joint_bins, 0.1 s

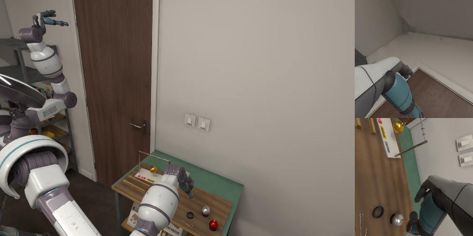R joints 6 66 24 114 54 -62 -31, 605 -635 167, 23 -53 -82, 84 53 -10, 16, tips 24 33 133, 25 84 135, 9 54 93. L joints 110 21 5 115 -9 -91 67, 590 453 986, 99 -5 12, 0 -92 -40, 119, tips 21 14 152, 30 -130 154, 6 -130 154. Torso joints 478. Base. Camera -165 -983 1016, 76 48 -43, 56 -82 7

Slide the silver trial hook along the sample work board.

129 130 128 116 149 126 113 34 128 128 128 128 128 128 128 128 128 128 128 128 128 128 128 128 255 128 128 128 128 128 128 128 128 128 128 128 128 128
